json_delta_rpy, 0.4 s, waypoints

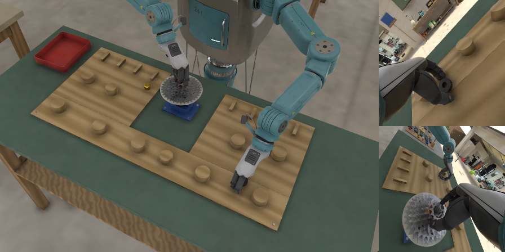R 503 135 142, 0 3 -100, 43 90 3, 34, tips 15 13 125, 15 79 125, 6 44 71. L 631 484 15, 0 0 -100, -100 -8 0, 51, tips 15 -14 124, 24 -80 126, 6 -80 125. Base. Camera 1160 662 960, -50 -36 -79, -61 79 2

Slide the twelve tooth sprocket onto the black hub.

{"right": {"position": {"x": -1.5, "y": 4.0, "z": 0.0}, "rotation": {"roll": -0.7, "pitch": -0.8, "yaw": -1.5}, "grip": 0.31, "thumb": {"thumb_x": 0.0, "thumb_y": 3.0, "thumb_z": 0.0}, "index": {"index_x": 0.2, "index_y": -2.3, "index_z": -0.1}, "middle": {"middle_x": 0.0, "middle_y": 0.0, "middle_z": 0.3}}, "left": {"position": {"x": 0.2, "y": -0.1, "z": 0.0}, "thumb": {"thumb_x": 0.1, "thumb_y": 0.3, "thumb_z": 0.0}, "index": {"index_x": 0.0, "index_y": -0.2, "index_z": 0.0}, "middle": {"middle_x": 0.0, "middle_y": 0.6, "middle_z": 0.0}}, "base": {"forward": 0.0, "left": 0.2, "turn_left": 0.0}}
